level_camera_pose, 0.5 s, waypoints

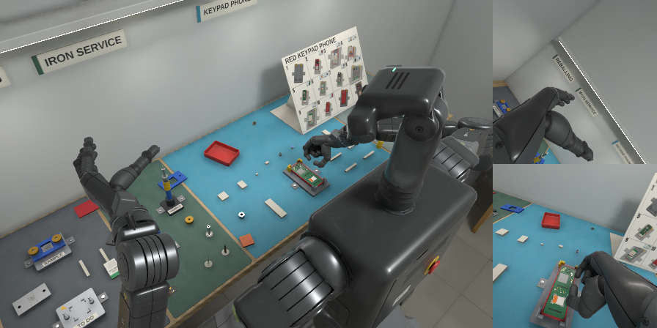R 226 880 874, -28 93 -25, -58 4 82, 6, tips 18 32 106, 18 62 107, 7 44 73, -10 40 66, -21 39 59. L -217 443 476, 12 -7 99, 99 1 -12, 96, tips 15 12 123, 21 -106 124, 4 -106 125, -13 -107 122, -28 -104 102. Base. Camera 1743, 1 71 70, 100 -1 0
R556720469472593475442504582006t500500500i500500500m500500500r500500500l500500500 L446611369512493599599501488096t500500500i500500500m500500500r500500500l500500500 B500500500

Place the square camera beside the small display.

R536724495500600500438500578003t500501501i500499500m500500501 L445611369512493599599500488096
